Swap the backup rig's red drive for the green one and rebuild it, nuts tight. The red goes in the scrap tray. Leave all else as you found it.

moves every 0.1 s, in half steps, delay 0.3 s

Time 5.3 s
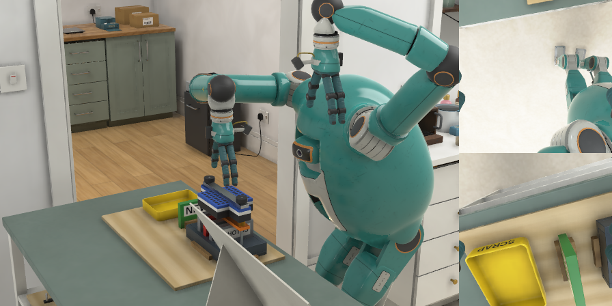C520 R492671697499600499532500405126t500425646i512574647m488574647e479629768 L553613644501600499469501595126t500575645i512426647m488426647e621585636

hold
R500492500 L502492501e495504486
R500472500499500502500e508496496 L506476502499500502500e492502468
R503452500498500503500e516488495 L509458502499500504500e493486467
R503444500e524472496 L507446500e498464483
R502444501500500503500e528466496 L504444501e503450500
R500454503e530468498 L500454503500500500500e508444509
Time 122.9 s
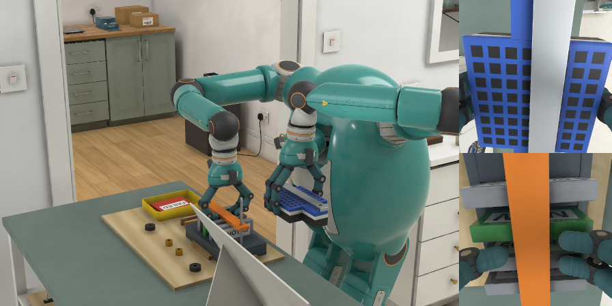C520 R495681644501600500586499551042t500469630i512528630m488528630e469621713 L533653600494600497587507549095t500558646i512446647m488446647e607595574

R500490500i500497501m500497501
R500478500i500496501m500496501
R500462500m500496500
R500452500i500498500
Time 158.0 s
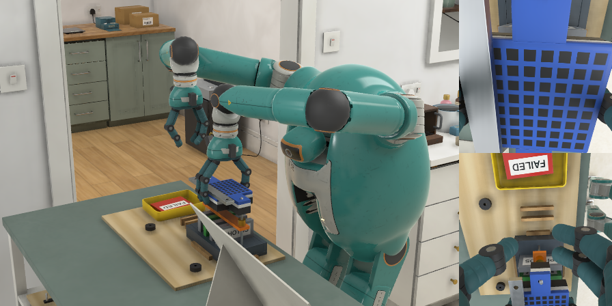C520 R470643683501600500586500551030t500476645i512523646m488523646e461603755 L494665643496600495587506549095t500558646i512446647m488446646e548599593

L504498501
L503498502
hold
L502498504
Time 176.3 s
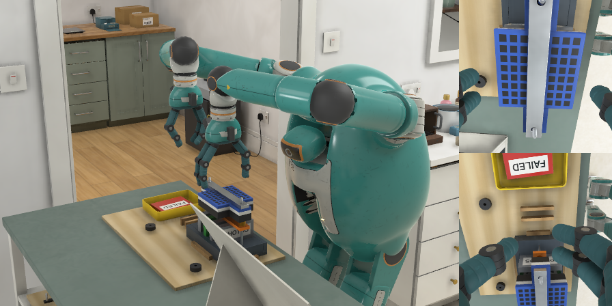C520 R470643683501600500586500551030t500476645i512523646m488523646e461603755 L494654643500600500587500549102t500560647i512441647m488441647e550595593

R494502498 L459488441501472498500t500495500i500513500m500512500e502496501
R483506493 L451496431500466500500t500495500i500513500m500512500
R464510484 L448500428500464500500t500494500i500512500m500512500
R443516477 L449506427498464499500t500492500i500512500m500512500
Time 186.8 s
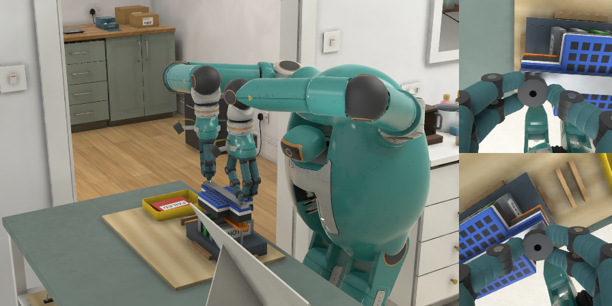C520 R484657660501600499493501600017t500483645i512517646m488517646e463612730 L504658627500600500449500586017t500517645i512483646m488483646e565591584

hold
R498502499
R500502497
hold
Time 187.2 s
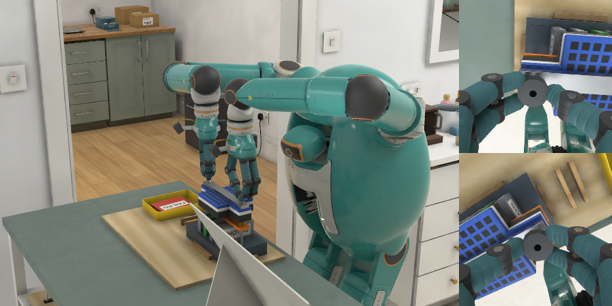C520 R484657660501600499493501600017t500483645i512517646m488517646e463612731 L504658626500600500449500586017t500517645i512483646m488483646e565591584

R501502498
hold
R501502498
R503502500
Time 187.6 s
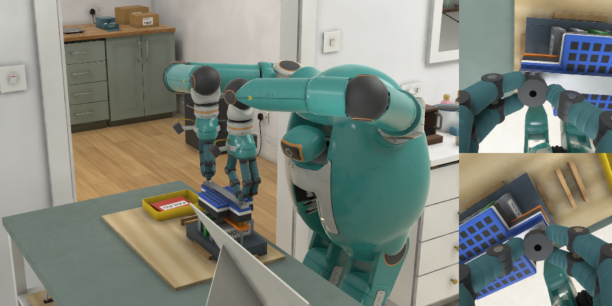C520 R484657660501600499494501600017t500483644i512517646m488517646e463612730 L504658627500600500449500586017t500517645i512483646m488483646e565591584

R502502501
hold
R499504502501500498500t500512495m500492498
hold
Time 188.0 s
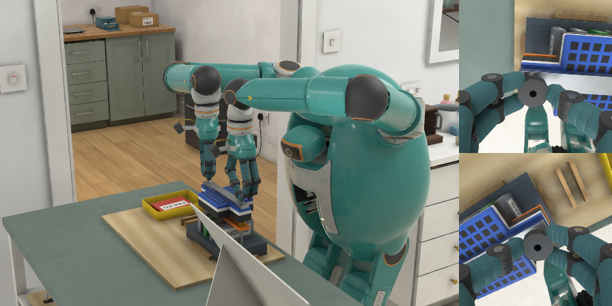C520 R484657660501600499494501600017t500483644i512517646m488517646e463612730 L504658627500600500449500586017t500517645i512483646m488483646e565591584

R497502500
hold
R500504500
hold
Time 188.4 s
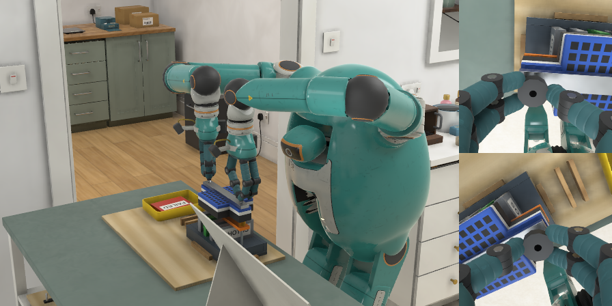C520 R484657660502600499494501600017t500483644i512517646m488517646e463613730 L504658626500600500449500586017t500517645i512483646m488483646e565591584

hold
hold
R500508500 L498504499
R500512500 L498508499
R500516500 L498512499
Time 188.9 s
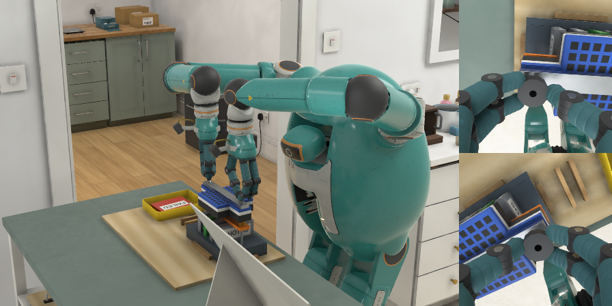C520 R484657660502600499494501600017t500483644i512517646m488517646e463613730 L504658627500600500449500586017t500517645i512483646m488483646e565591584

R500500500 L498498499
hold
hold
hold
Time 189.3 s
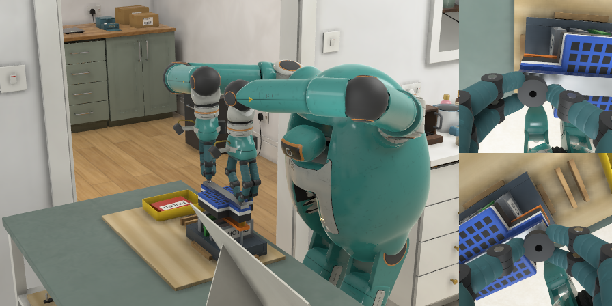C520 R484658660501600499494501600016t500484644i512517646m488517646e463613730 L504659627500600500449500586017t500517645i512483646m488483646e565591584

Rm500490496
hold
R497502500
R496502502
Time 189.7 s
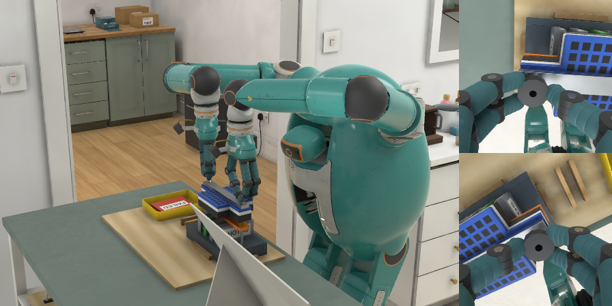C520 R484657660502600500494501600017t500483644i512517646m488517646e463613730 L504658627500600500449500586017t500517645i512483646m488483646e565591584

Lt500488496i500510497m500511496
R497502500
R497502498
R498502496 L498500499
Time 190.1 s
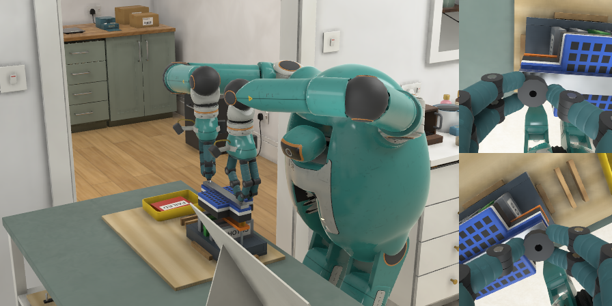C520 R484657660502600499494501600017t500483644i512517646m488517646e463613730 L504658627500600500449500586017t500517645i512483646m488483646e565591584

R501502496
R503502495
hold
R504504498
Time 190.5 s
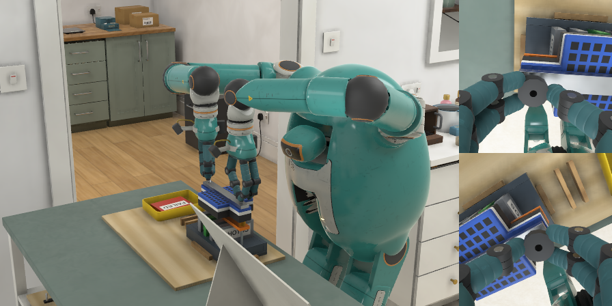C520 R484657660502600500494500600017t500483644i512517646m488517646e463613730 L504658627500600500449500586017t500518645i512483646m488483646e565591584

R504504501
R503504502
R502504504
hold
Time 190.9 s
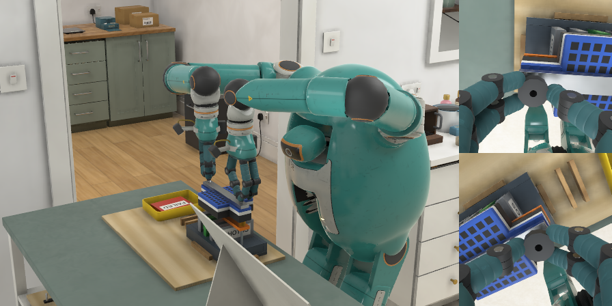C520 R484657660501600500494500600017t500483644i512517646m488517646e463613730 L504658626500600500449500586017t500518645i512483646m488483646e565591584

R499504504
R496504502
hold
R498504499
